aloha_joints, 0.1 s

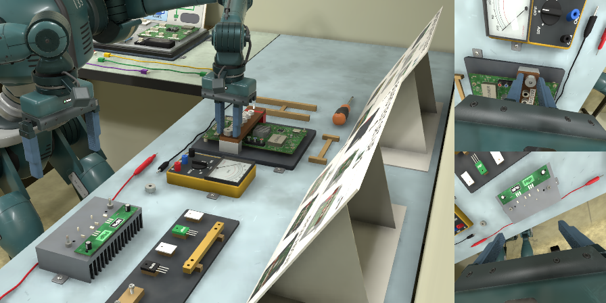R joints 107 54 -93 102 -78 98 -132, 451 -261 960, 0 0 -100, 0 -100 0, 110. L joints 103 35 -106 96 100 -81 158, 481 150 866, 0 0 -100, -99 -17 1, 29. Torso joints 289. Base. Camera 1192 -788 1413, -54 71 -46, 80 61 0
[1.797, 0.617, -1.846, 1.672, 1.747, -1.412, 2.752, 0.26, 1.867, 0.947, -1.626, 1.777, -1.363, 1.716, -2.302, 1.00, 0.289, 0.000, 0.000, 0.000]

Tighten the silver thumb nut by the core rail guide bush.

[1.795, 0.616, -1.850, 1.671, 1.745, -1.407, 2.769, 0.26, 1.863, 0.949, -1.627, 1.779, -1.366, 1.712, -2.301, 1.00, 0.290, 0.000, 0.000, 0.000]
